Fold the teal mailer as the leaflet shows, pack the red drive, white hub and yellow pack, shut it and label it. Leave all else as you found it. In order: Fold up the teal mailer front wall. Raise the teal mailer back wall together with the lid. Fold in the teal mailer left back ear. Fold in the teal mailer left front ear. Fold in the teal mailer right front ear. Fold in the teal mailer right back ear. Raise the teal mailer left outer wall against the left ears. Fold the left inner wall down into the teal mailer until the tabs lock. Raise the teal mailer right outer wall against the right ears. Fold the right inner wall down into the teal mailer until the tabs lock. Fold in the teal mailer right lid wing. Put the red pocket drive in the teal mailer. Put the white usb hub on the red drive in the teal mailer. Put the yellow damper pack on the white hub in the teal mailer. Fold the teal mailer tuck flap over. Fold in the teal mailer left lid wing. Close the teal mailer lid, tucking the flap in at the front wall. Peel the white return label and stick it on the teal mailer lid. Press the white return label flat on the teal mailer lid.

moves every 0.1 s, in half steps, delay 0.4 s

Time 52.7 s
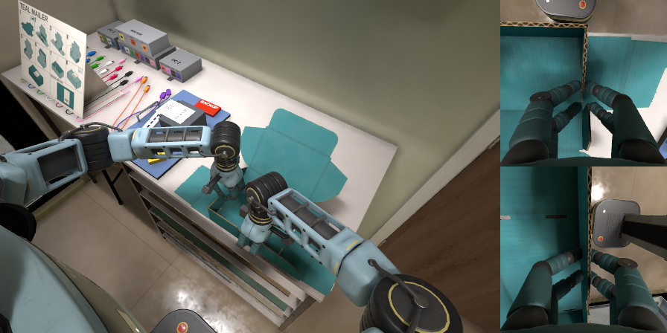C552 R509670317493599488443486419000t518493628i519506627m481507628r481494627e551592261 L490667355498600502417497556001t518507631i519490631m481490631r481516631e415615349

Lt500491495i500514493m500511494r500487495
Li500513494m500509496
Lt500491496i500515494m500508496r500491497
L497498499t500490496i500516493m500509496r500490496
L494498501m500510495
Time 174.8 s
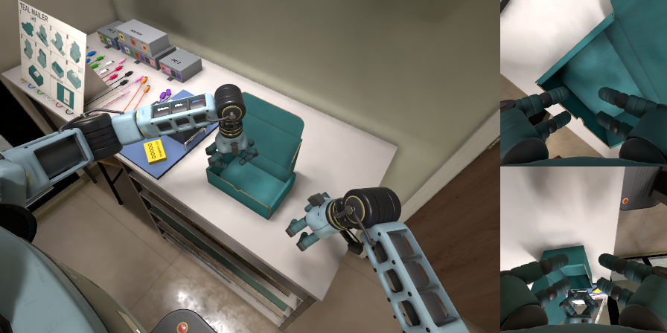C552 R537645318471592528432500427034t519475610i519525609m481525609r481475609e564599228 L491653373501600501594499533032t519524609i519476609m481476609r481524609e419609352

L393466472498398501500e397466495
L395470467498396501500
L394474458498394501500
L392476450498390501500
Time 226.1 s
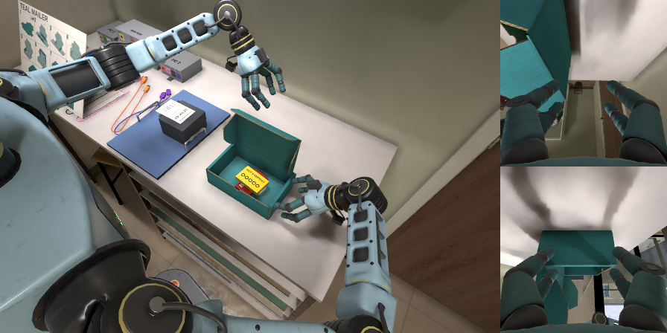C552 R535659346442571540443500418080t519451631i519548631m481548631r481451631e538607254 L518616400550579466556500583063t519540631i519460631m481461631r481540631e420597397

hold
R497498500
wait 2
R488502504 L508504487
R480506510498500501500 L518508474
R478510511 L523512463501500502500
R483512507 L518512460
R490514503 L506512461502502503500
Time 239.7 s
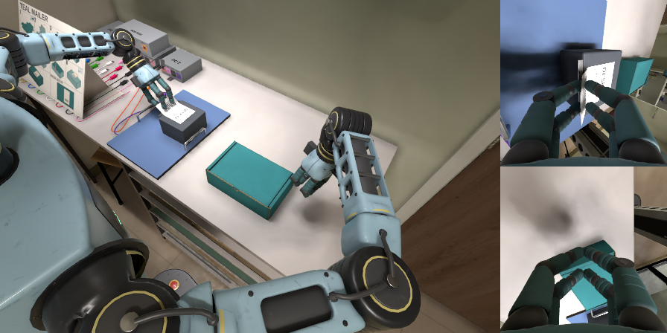C552 R541645346480598498421483441000t519494630i519507631m481506630r481493630e541591271 L433653434554577465564436458000t519508631i519493631m481493631r481510631e357589396

Lt500490496i500514493m500514493r500488494
Lm500514493r500487494
Li500513493m500513493r500488494
hold
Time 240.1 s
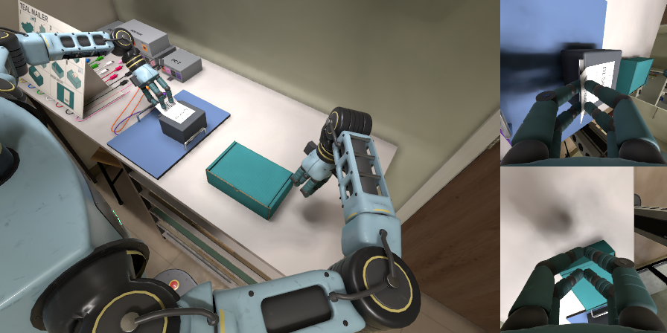C552 R541645346480598498421483441000t519494630i519507631m481506630r481493630e541591271 L432653434554577465564436458000t519508631i519494632m481494632r481508632e356589396

L499498498
L502490496
L508478491
L515462487
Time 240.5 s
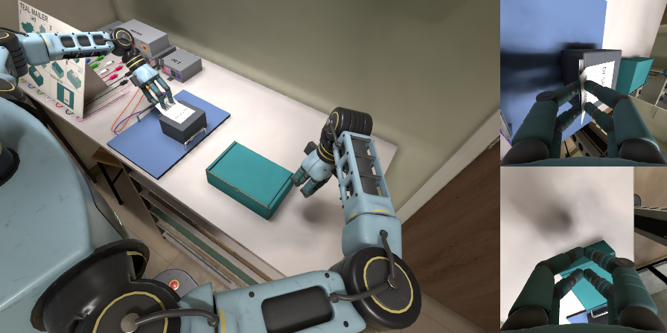C552 R541645346480598498421483441000t519494630i519507631m481506630r481493630e541591270 L433652434554577465564436458000t519507631i519495631m481496631r481508631e357589396

L520450483
L525438479
L528428477
L532414476
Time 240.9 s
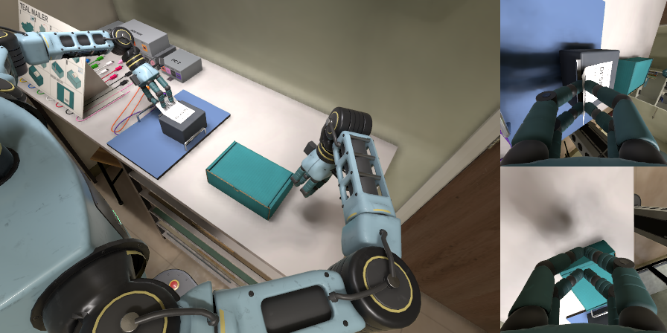C552 R541645346480598498421483441000t519494630i519507631m481506630r481493630e541591271 L433651434554577465564436458000t519507631i519495631m481496631r481508631e356589396

L532402476
L525420479
L515450487
hold
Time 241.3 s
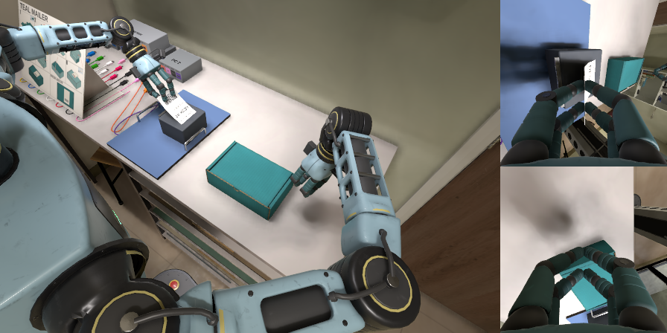C552 R541645346480598498421483441000t519494630i519507631m481506630r481493630e541591271 L437641431554577465564436458000t519507631i519495631m481496631r481508631e355586396

hold
hold
hold
hold
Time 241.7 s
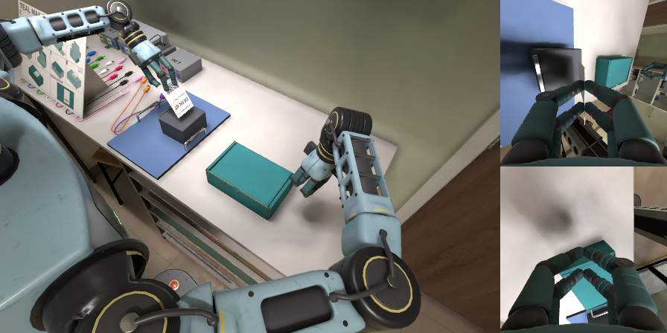C552 R541645346480598498421483441000t519494630i519507631m481506630r481493630e541591271 L441629429554577465564436458000t519507631i519495631m481496631r481508631e355584396

L499498496
L501498494
hold
hold
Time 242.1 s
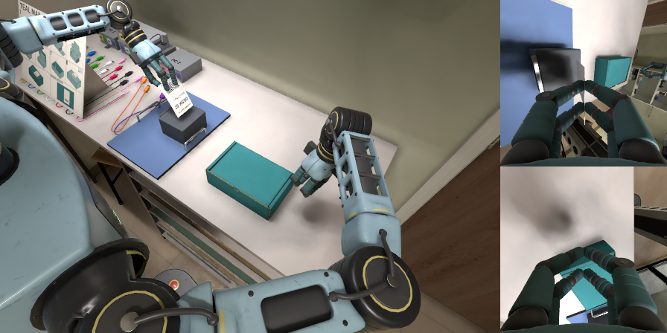C552 R541645346480598498421483441000t519494630i519507631m481506630r481493630e541591271 L441629429554577465564436458000t519507631i519495631m481496631r481508631e355584396

Ri500496498 Li500511494m500511494r500487493
hold
hold
L532492466504478509500
L567486436507458517500
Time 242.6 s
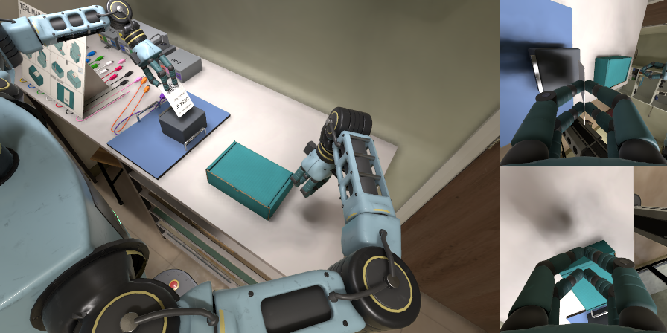C552 R541645346480598498421483441000t519494630i519507630m481506630r481493630e541591271 L441629428554577465564436458000t519507631i519495631m481496631r481507631e355584396

L597482406510438520500
L614484391509428518500e523500515
L625490380507422512500e551508529
L636496375503416508500e592526544
L647504366501410502500e641540553
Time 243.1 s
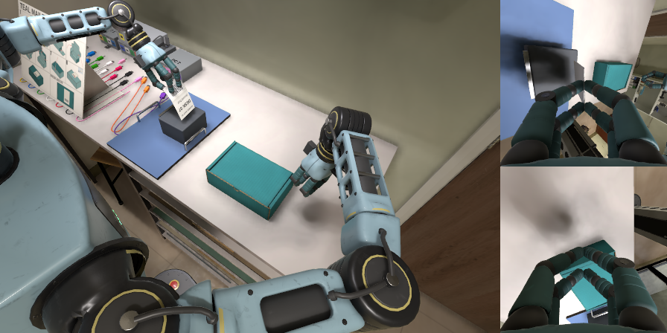C552 R541645346480598498421483441000t519494630i519507630m481506630r481493630e541591271 L447629424553581473573441466000t519506631i519495631m481496631r481507630e354583395

L656508358500404497500
Ri500497499 L664512352504400489500
L669514348508398484500
L669522345515396477500e798550432
